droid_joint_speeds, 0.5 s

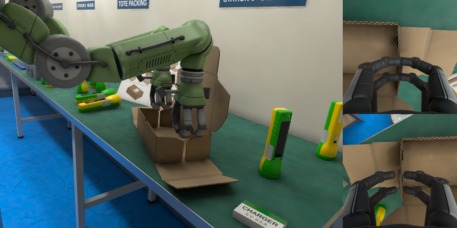R joints -10 -12 53 66 129 136 49, 479 -132 84, 0 0 -100, 0 100 0, 14, tips 19 -15 131, 18 15 131, -18 15 131, -18 -15 131. L joints -9 -1 28 84 124 142 43, 479 138 70, 1 0 -100, 0 100 0, 0, tips 19 6 129, 18 -4 128, -18 -6 129, -18 5 128. Torso joints 765. Base. Camera 222 -737 355, 31 90 -31, 95 -30 7

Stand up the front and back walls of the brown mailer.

[-0.01, 0.09, -0.29, 0.01, 0.22, -0.33, 0.22, 0.81, 0.000, 0.001, 0.000, 0.000, -0.001, 0.000, 0.000, -0.002, 0.000, 0.000, 0.000, 0.000, 0.00, 0.00, 0.00, 0.00, 0.00, 0.00, 0.00, 1.00, 0.000, 0.000, 0.000, 0.000, 0.000, 0.000, 0.000, 0.000, 0.000, 0.000, 0.000, 0.000, 0.000, 0.000, 0.000, 0.000]
